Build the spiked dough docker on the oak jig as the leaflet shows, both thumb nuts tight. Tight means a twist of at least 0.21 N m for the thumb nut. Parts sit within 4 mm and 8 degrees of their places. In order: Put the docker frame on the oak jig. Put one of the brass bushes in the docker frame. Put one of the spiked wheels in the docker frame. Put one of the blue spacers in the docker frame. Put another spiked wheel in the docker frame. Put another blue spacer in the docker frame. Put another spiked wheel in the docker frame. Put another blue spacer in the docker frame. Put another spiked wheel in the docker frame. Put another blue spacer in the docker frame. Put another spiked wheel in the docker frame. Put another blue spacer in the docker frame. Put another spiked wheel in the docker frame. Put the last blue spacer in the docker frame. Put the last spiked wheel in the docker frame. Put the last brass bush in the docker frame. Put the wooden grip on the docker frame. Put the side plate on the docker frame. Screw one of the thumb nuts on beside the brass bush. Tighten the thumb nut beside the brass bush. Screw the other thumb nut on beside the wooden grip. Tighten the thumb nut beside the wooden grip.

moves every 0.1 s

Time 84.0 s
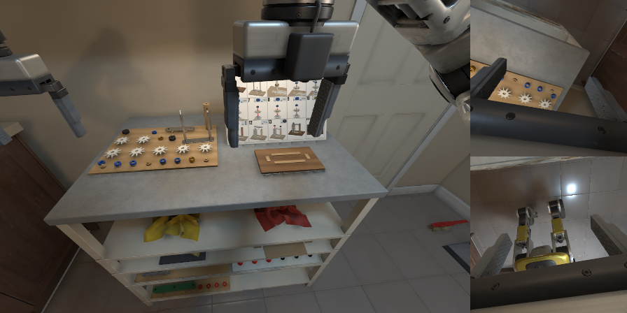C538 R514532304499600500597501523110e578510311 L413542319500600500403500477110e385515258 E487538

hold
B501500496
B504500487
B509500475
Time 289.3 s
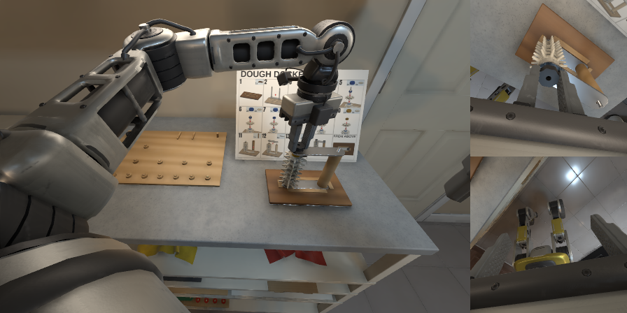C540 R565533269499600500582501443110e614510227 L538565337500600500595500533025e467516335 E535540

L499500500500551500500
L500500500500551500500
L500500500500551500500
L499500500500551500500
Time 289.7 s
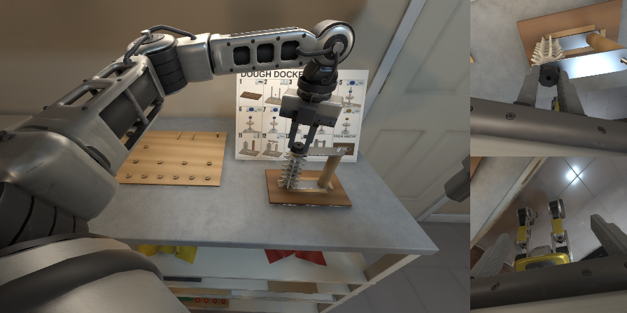C540 R565533269499600500582501443110e614510227 L539565338500600500585500448025e467518335 E535540

L499500499500551500500e499500500
L499500499500551500500
L500500500500551500500
L500500500499551501500
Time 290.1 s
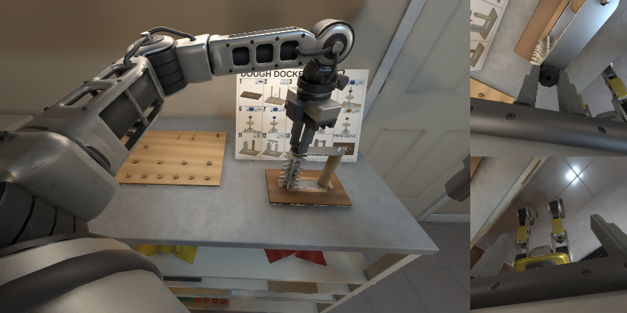C540 R565533269499600500582501443110e614510227 L539565338500600500523500403025e467519336 E535540

L499500500499551501500
L499500499500551500500
L499500499500551500500
L499500500500551500500
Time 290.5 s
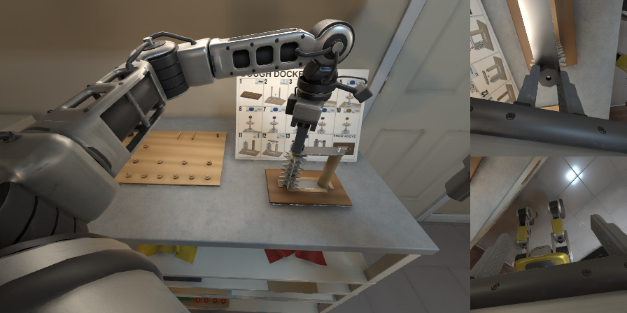C540 R565533269499600500582501443110e614510227 L539565337500600501448501415025e467520336 E535540

L499500500500551501500
L499500500500551501500
L499500500500551501500e500499500
L499500500500551501500
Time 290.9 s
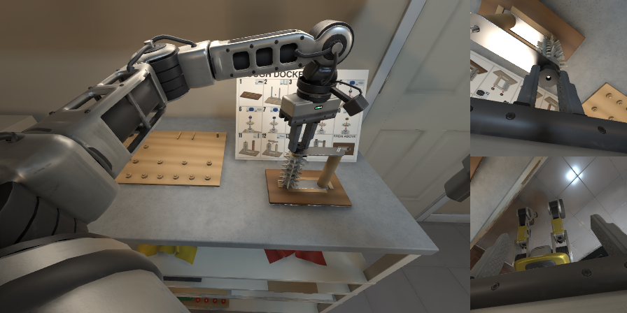C540 R565533269499600500582501443110e614510227 L539565337500600500403501477025e467522336 E535540

L499500500500551501500
L499500500500551501500
L499500500500551501500
L499500500500551500500
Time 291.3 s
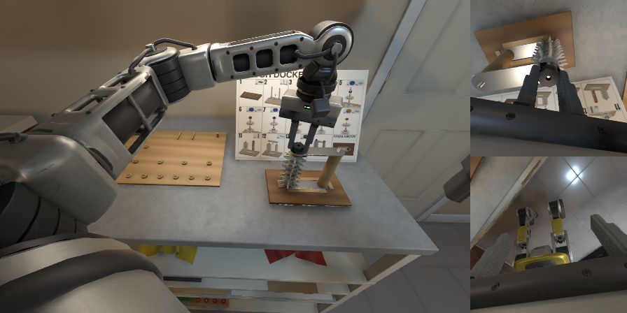C540 R565533269499600500582501443110e614510227 L538565337500600500415500552025e467523336 E535540

L499500500500546500500
L500500500500527501500
L500500500
L499500500500501500500
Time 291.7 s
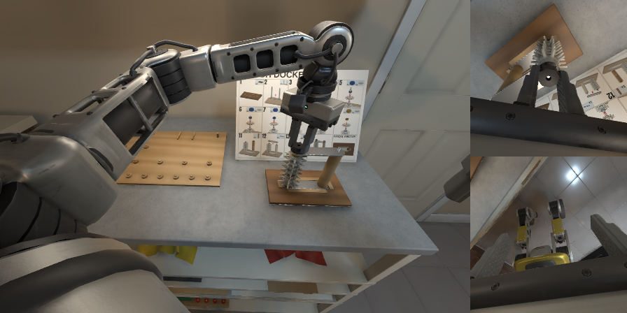C540 R565533269499600500582501443110e614510227 L539565337500600500437500577025e467523336 E535540

hold
hold
L500500500500500500515
L500500500500500500511
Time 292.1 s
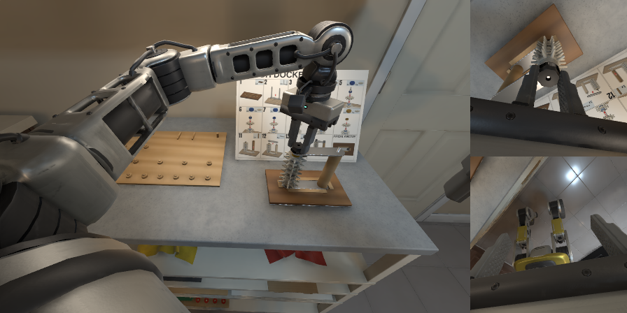C540 R565533269499600500582501443110e614510227 L538565337500600500437500578040e467523336 E535540

hold
hold
L500500500500495500500
L500500500500476500500
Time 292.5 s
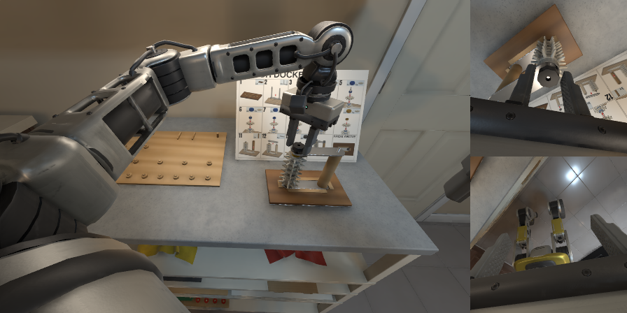C540 R565533269499600500582501443110e614510227 L538565337500600500431500572036e467523336 E535540

L500500500500457500500
L500500500500450500500
L500500500500449500500e500493499
L500500500500449500500
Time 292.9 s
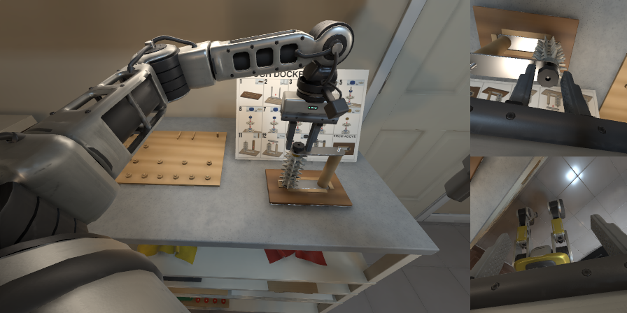C540 R565533269499600500582501443110e614510227 L538565337500600500400500505036e467521336 E535540

L500499500500449500500
L500499500500449500500
L500500500500449500500
L500500500500449500500
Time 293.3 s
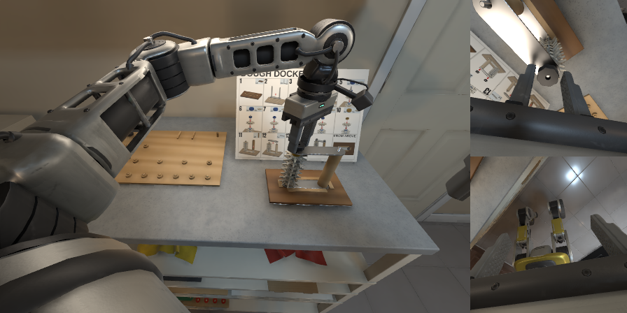C540 R565533269499600500582501443110e614510227 L538565337500600500426500433036e467520336 E535540

L500500500500450500500
L500500500500450499500
L500500500500449499500
L500500500500449500500
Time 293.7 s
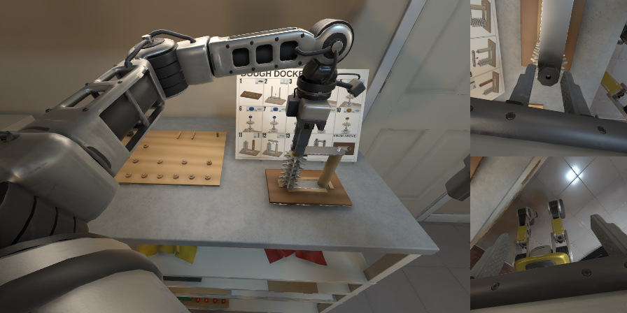C540 R565533269500600500582501443110e614510227 L538565337500600500495500400036e467520336 E535540

L500500500500449500500
L500500500500449500500
L500500500500449500500e499493499
L500500500500449500500
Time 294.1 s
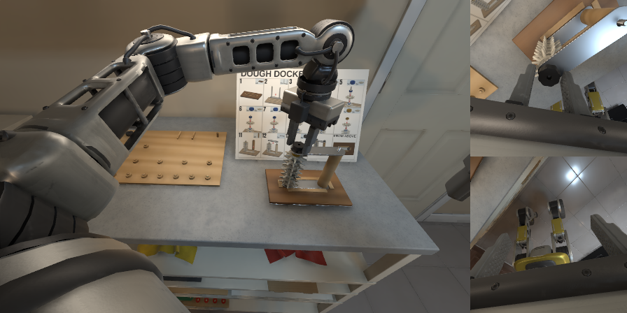C540 R565533269500600500582501443110e614510227 L538565338500600500567500426036e467518335 E535540

L500500499500449500500
L500500500500449500500
L500500500500449500500
L500500500500449500500
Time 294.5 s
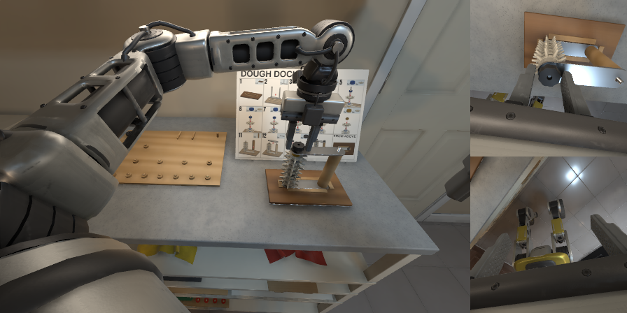C540 R565533269499600500582501443110e614510227 L538565337500600500600500495036e467517335 E535540

L500500500500449500500
L500500500500449500500
L500500500500454500500
L500500500500473500500
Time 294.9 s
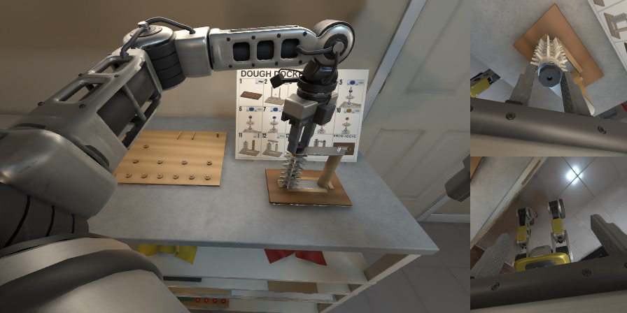C540 R565533269499600500582501443110e614510227 L538565337500600500582500557036e467515335 E535540

hold
hold
L500500500500500500481
hold
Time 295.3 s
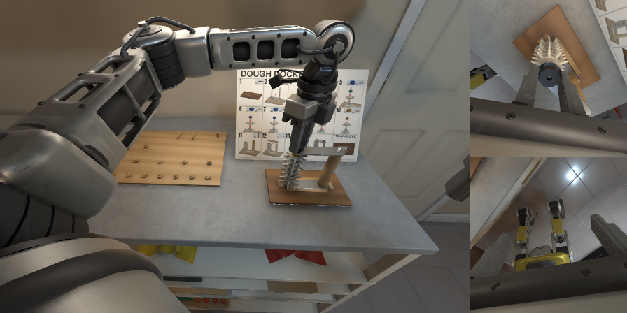C540 R565533269499600500582501443110e614510227 L538565337500600500577500563025e467515335 E535540

hold
hold
hold
L500500500500514500500
L500500500500535500500
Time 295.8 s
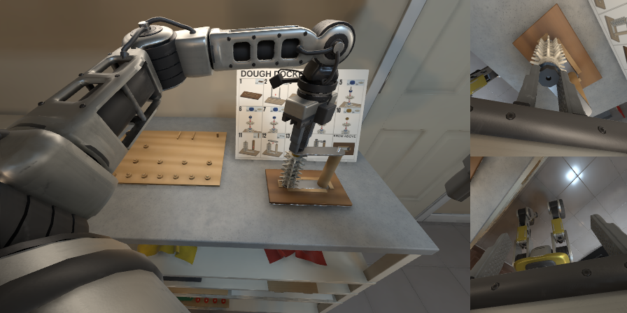C540 R565533269499600500582501443110e614510227 L539565337500600500583500556025e467515335 E535540

L499500500500547500500
L499500500500550499500
L499500500500551500500e499500500
L500500500500551500500
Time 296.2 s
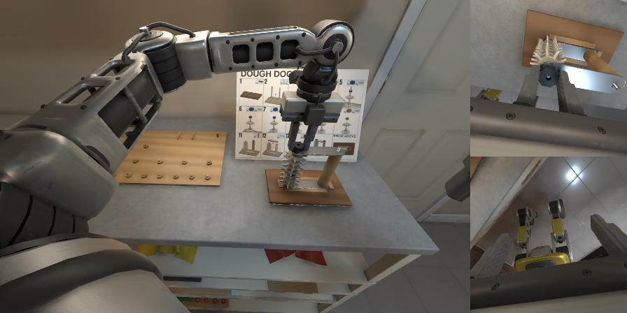C540 R565533269499600500582501443110e614510227 L538565337500600500599500485025e467517335 E535540

L500500500500551500500
L500500500500551500500
L500500500500551500500
L499500500500551500500
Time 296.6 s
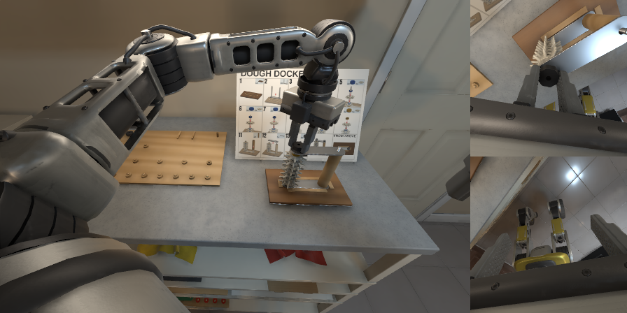C540 R565533269499600500582501443110e614510227 L539565338500600500559500419025e467518335 E535540

L499500500500551500500
L499500500500551500500
L499500500500551500500
L499500500500551501500
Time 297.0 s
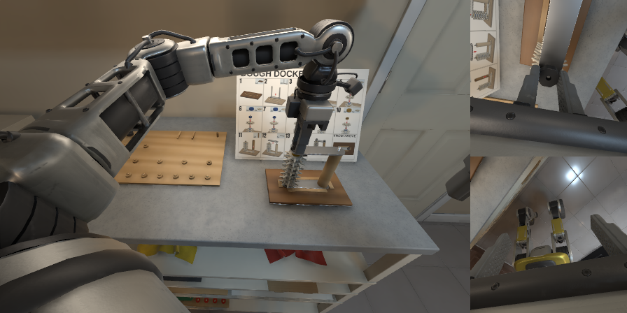C540 R565533269499600500582501443110e614510227 L538565337501600500485501401025e467520336 E535540

L500500500500551501500
L499500500500551501500e501499500
L499500500500551501500
L499500500500551501500
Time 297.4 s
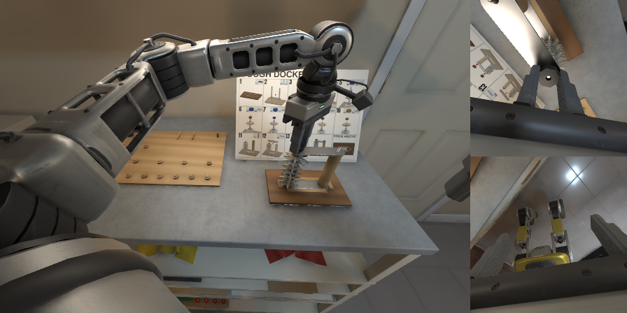C540 R565533269499600500582501443110e614510227 L539565337501600500419501441025e467521336 E535540

L499500500500551501500
L499500500500551501500
L499500500500551501500
L499500500500551501500
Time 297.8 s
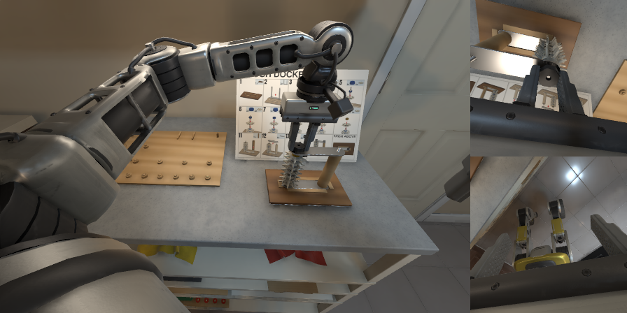C540 R565533269499600500582501443110e614510227 L539565337500600500401501515025e467522336 E535540

L499500500500551501500
L499500500501551500500
L499500500501539500500
L499500500500518501500
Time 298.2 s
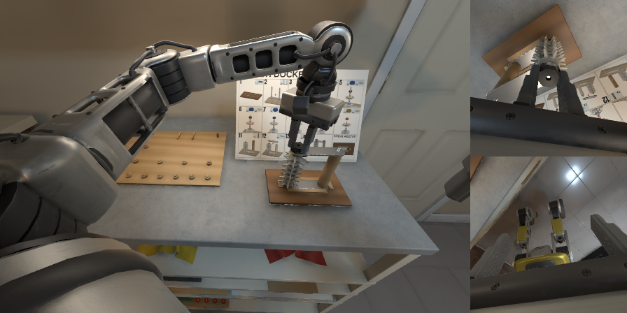C540 R565533269499600500582501443110e614510227 L538565337501600500430500572025e467524336 E535540

hold
hold
L500500499500501500519
hold
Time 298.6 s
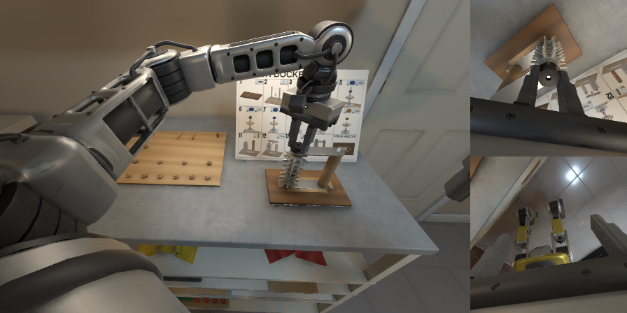C540 R565533269499600500582501443110e614510227 L538565337500600500436500577037e467523336 E535540

hold
hold
L500498500
L500489500
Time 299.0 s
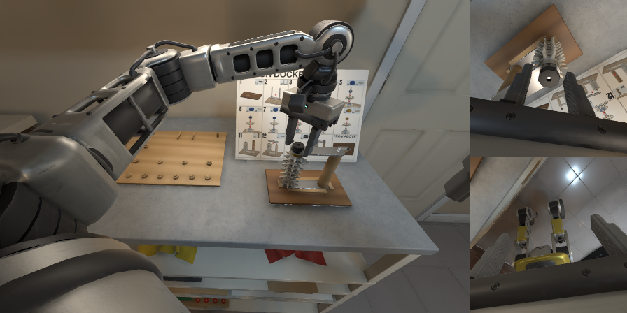C540 R565533269499600500582501443110e614510227 L538564337500600500437500577044e467523336 E535540

L500479500
L500472500e503483497
L500470500e502478496
L500474499e501477495
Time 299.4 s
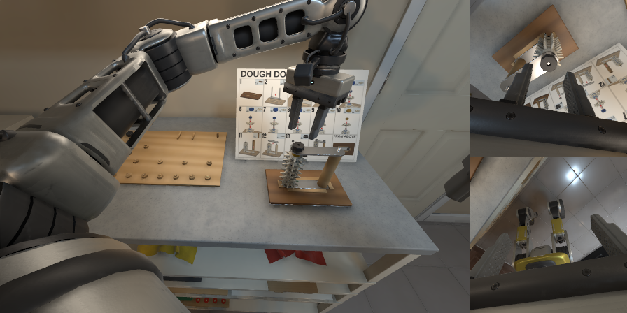C540 R565533269500600500582501443110e614510227 L538552337500600500437500577044e468517335 E535540

L500482500
L500491500
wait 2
L500500500
B500500499
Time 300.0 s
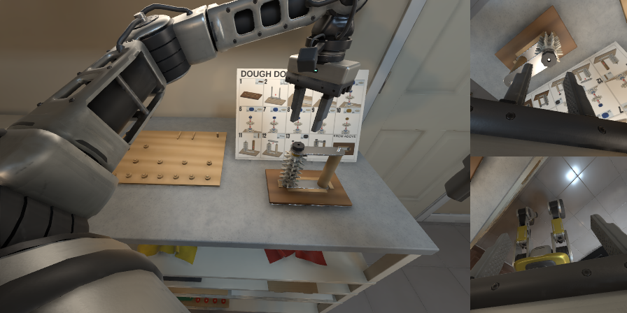C540 R565533269499600500582501443110e614510227 L538549337500600500437500577044e469512334 E535540

B499500495
B499500489
B498500483
B498500478
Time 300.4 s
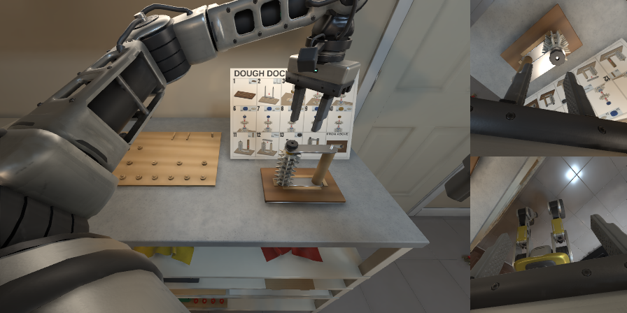C540 R565533269500600500582501443110e614510227 L538549337500600500437500577044e469512334 E535540

B497500473
L501500500 B497500469
B496500464
B496500458
